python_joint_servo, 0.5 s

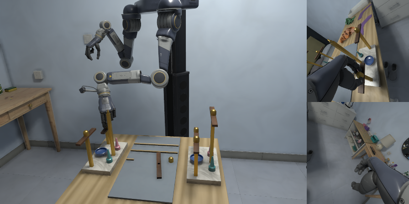R joints 86 31 -45 135 48 -113 -1, 331 -331 393, 0 0 -100, 100 0 0, 30, tips 15 24 125, 24 70 126, 7 69 125, -10 40 66, -21 39 59. L joints 21 27 -58 73 -12 -100 105, 487 203 134, 0 0 -100, -27 -96 0, 16, tips 16 -32 124, 23 -62 125, 6 -62 125, -10 -40 63, -21 -39 57. Torso joints 740. Base. Camera 803 1185 605, -49 -80 -34, -84 54 -5
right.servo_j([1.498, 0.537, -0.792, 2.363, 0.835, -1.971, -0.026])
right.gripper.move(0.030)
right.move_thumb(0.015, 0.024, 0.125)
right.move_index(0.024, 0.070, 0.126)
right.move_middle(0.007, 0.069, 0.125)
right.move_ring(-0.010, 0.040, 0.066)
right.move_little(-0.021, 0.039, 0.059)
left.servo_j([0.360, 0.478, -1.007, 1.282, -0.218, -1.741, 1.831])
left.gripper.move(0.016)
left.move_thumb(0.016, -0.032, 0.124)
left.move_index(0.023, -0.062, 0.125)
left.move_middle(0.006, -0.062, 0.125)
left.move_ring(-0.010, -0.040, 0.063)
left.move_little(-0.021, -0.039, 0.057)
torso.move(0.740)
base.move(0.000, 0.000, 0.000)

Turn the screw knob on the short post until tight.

right.servo_j([1.497, 0.535, -0.796, 2.362, 0.829, -1.968, -0.028])
right.move_index(0.023, 0.070, 0.126)
right.move_middle(0.006, 0.069, 0.125)
right.move_little(-0.022, 0.039, 0.060)
left.servo_j([1.145, 0.241, -1.452, 1.586, -0.158, -1.098, 0.701])
left.gripper.move(0.001)
left.move_thumb(0.016, -0.044, 0.120)
left.move_index(0.022, -0.056, 0.123)
left.move_middle(0.006, -0.055, 0.123)
left.move_ring(-0.010, -0.041, 0.058)
left.move_little(-0.021, -0.040, 0.053)
